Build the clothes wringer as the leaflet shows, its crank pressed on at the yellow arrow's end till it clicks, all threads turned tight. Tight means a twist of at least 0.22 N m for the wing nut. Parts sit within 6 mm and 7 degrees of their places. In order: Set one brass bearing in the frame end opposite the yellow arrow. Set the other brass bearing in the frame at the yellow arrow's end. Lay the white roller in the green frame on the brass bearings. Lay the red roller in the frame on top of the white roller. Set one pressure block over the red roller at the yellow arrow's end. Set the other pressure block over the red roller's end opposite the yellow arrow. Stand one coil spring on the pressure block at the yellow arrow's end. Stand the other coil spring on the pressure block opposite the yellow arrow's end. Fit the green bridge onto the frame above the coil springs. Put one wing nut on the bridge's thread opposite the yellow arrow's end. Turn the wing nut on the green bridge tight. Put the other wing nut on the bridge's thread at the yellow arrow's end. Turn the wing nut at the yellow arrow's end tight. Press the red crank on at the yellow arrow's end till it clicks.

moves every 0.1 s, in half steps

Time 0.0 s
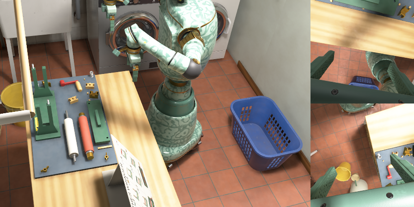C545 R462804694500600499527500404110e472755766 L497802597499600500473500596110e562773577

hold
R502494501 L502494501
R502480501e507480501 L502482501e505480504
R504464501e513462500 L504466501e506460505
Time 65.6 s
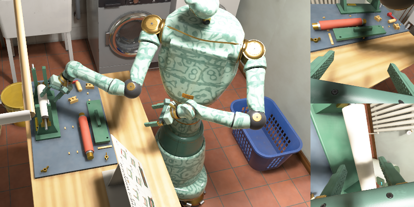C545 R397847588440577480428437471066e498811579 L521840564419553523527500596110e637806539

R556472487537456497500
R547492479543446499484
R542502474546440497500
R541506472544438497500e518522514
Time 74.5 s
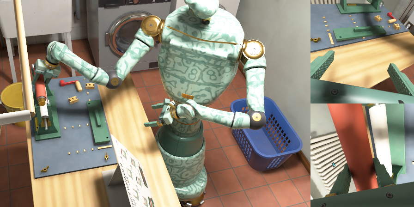C545 R387825587454588487584548526043e475814595 L520840564419553523527500596110e637806539

R504518501
R502522500
R502528502
R500544500
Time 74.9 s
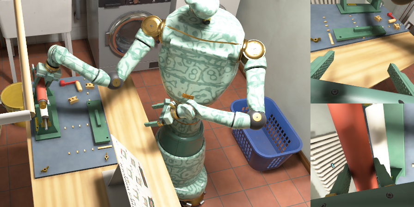C545 R388831587454588486584548526043e477818597 L521840564418553523527500596110e637806539

R500554500
R500554500
R500546502
R500534502
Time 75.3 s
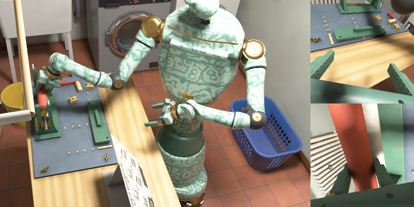C545 R388842587454588486584548526043e479823602 L521840564419553523527500596110e637806539

R500522500
R500510500
hold
hold
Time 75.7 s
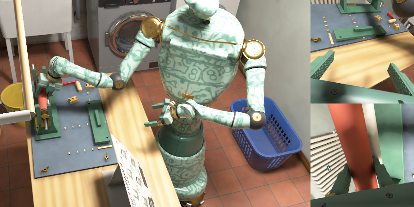C545 R388846587454588487584548526043e480825604 L521840564419553523527500596110e637806539

hold
R500496500
R500498500
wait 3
R500500500500500500523
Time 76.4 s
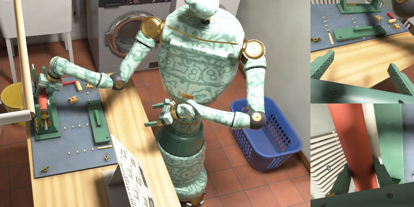C545 R388847587454588487584548525043e480825604 L521840564419553523527500596110e637806539

hold
R500500502500500500500
hold
hold
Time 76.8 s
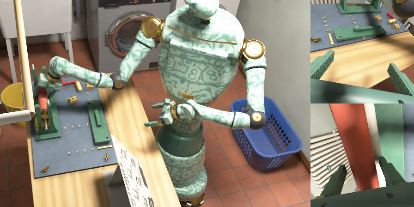C545 R387847587454588486584548525066e480825604 L521840564419553523527500596110e637806539

R502500500
hold
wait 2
R511478504
R525454509
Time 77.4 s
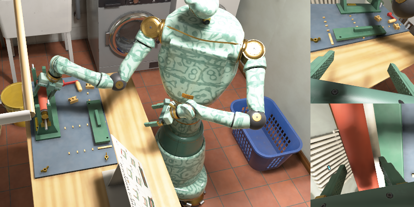C545 R388846588454588486584548526066e480825604 L521840564419553523527500596110e637806539

R541438519504492499500
R554442527511482498500
R557468542521464496500
R559502553530448494495
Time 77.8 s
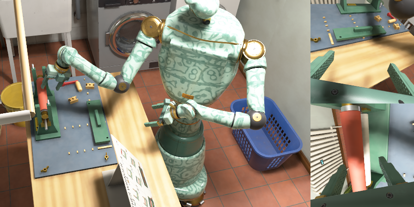C545 R398835593456589487580545540066e484824599 L521840564419553523527500596110e637806539

R554528556534438493500
R549544551535434491500
R544554546533434490500
R542558543531434490500
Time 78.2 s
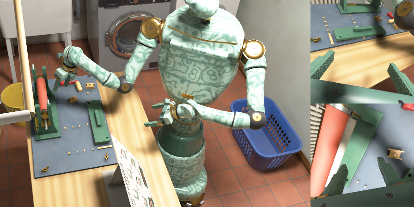C545 R410845604467594491549525584061e488831605 L521840564419553523527500596110e637806539

R540562543529432490500
R539564541527432489500
R536562536523436488500
R532556533519442488500
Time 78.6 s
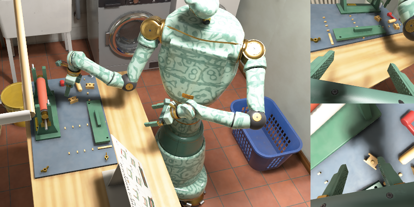C545 R416856611477597495511507599061e493838617 L521840564419553523527500596110e637806539

R525546526514454491500
R519532518509466494500
R510516510505482495500
hold
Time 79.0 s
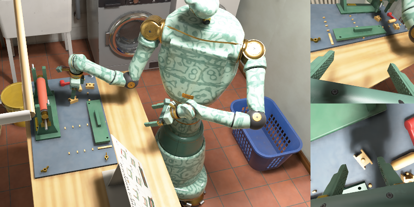C545 R421864615483599498484499599061e495841625 L521840564419553523527500596110e637806539

R500500500500500500500
hold
hold
R502518502498502500500
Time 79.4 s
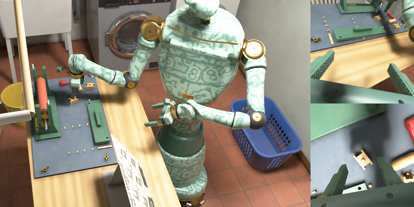C545 R420864615483598498485500599061e495841625 L521840564419553523527500596110e637806539

R504538501
R504548503500502500500e513510535
R502546502e512506531
R500540500
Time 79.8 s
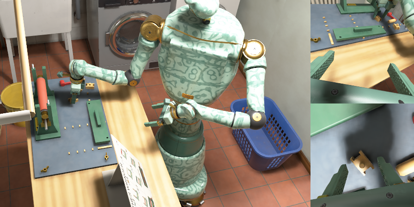C545 R421874615483599498486500599061e497842632 L521840564419553523527500596110e637805539

R500530500
R500516500
hold
hold
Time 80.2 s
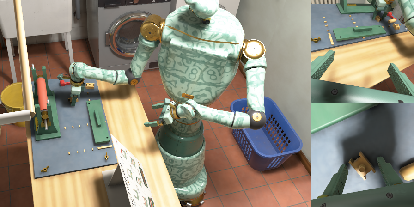C545 R421877615483599498486500599061e497843635 L521840564419553523527500596110e637805539

R502498500500500500460
R502500502500500500460
R500500502498500500460
R500500500500500500490
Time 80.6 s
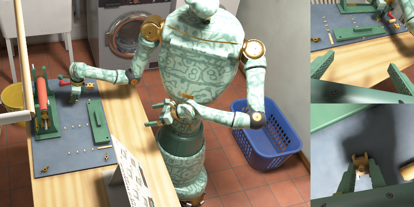C545 R421877616483599497486500599026e498843635 L521840564419553523527500596110e637805539

R500498500500500500490
R500498500500500500490
hold
hold
R500474500
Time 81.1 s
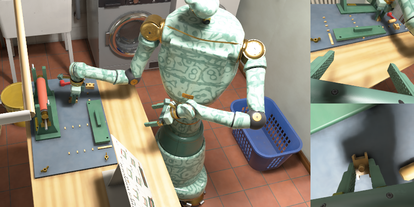C545 R421877615483599497486500599026e497843635 L521840564419553523527500596110e637805539

R500448498
R498428491
R494420480
R487412465500498500500
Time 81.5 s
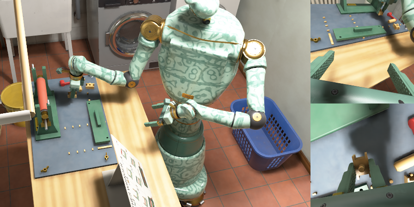C545 R420863613483598497486501599026e495840625 L521840564419553523527500596110e637805539

R481410451502496500500
R477408442502496500500e465436383
R477408440500496500500e467422379
R478408438500494500500e471414392
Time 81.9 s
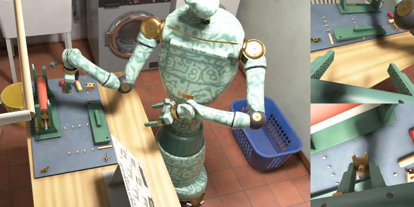C545 R416845602483598496483501599026e487828602 L521840564419553523527500596110e637806539

R478408438502494500500e473412411
R478410438502496500500e477410424
R478412438500496500500e479410434
R475416434500494500500e480410447
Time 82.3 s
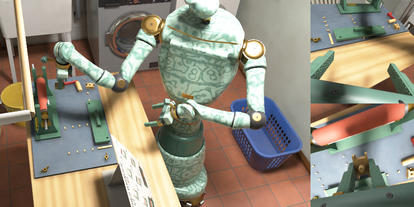C545 R411826589484599496479500598026e482809585 L521840564419553523527500596110e637806539

R474420429500494502500e479416461
R469430420500494502500e476428477
R469446414500494502500
R466472407500494500500
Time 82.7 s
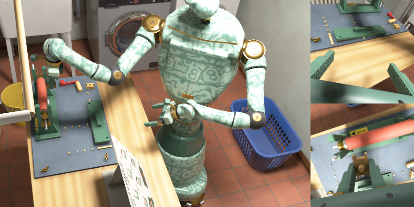C545 R405812573484599497475499597026e477793580 L521840564419553523527500596110e637806539

R466496407498494502500
R472516425
R480526447498496502500
R489520473
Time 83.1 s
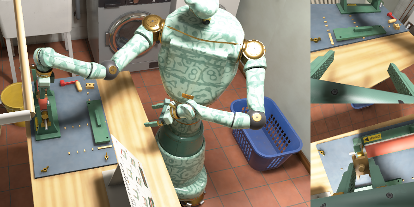C545 R399813558484599496472499596026e470788582 L521840564419553523527500596110e637806539

R498510491
hold
R502500500
hold
hold
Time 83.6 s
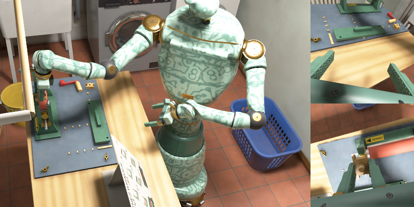C545 R398815556483599496471499596026e470788583 L521840564419553523527500596110e637806539

R505518503501498496500
R510534502501498494500
R508538502501498494500
R504530501
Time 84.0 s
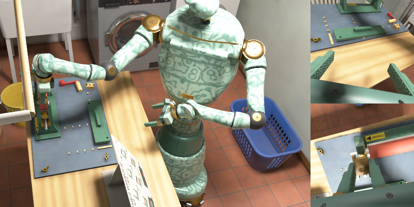C545 R399820556486599496470500595026e470791583 L521840564419553523527500596110e637806539

R502526502498500498500
R502524500
R502524502
R500528500
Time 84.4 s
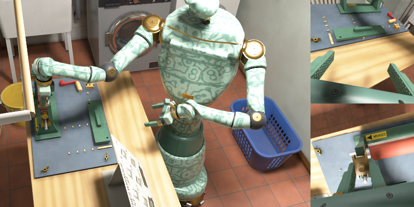C545 R399825557487599495470501595026e470794585 L521840564419553523527500596110e637806539

R502542500
R502546502
R502542502
R504530501
